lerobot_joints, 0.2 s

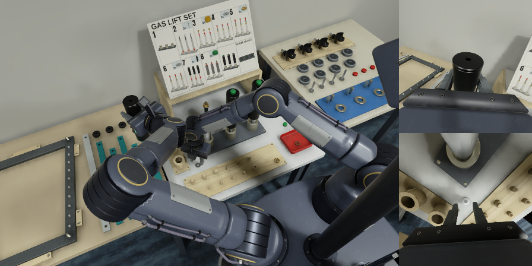R joints -35 86 4 58 -26 51 101, 479 173 43, 0 0 -100, -72 -69 0, 35. L joints 49 27 51 122 33 -56 -58, 564 349 364, 88 37 -29, 39 -92 0, 50. Torso joints 540. Base. Camera -94 349 1051, 56 -19 -81, -39 -92 -5
{"right_j1.pos": -35.2, "right_j2.pos": 85.6, "right_j3.pos": 3.6, "right_j4.pos": 58.1, "right_j5.pos": -25.6, "right_j6.pos": 51.2, "right_j7.pos": 100.6, "right_grip.pos": 32, "left_j1.pos": 49.4, "left_j2.pos": 27.3, "left_j3.pos": 51.3, "left_j4.pos": 121.7, "left_j5.pos": 33.2, "left_j6.pos": -55.6, "left_j7.pos": -58.1, "left_grip.pos": 45, "t1.pos": 539.7, "forward.pos": 0.0, "left.pos": 0.0, "turn_left.pos": 0.0}

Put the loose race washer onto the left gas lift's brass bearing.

{"right_j1.pos": -35.1, "right_j2.pos": 85.9, "right_j3.pos": 3.5, "right_j4.pos": 58.0, "right_j5.pos": -25.7, "right_j6.pos": 50.9, "right_j7.pos": 100.5, "right_grip.pos": 32, "left_j1.pos": 49.4, "left_j2.pos": 27.2, "left_j3.pos": 51.4, "left_j4.pos": 121.7, "left_j5.pos": 33.3, "left_j6.pos": -55.6, "left_j7.pos": -58.2, "left_grip.pos": 36, "t1.pos": 539.7, "forward.pos": 0.0, "left.pos": -0.1, "turn_left.pos": 0.0}
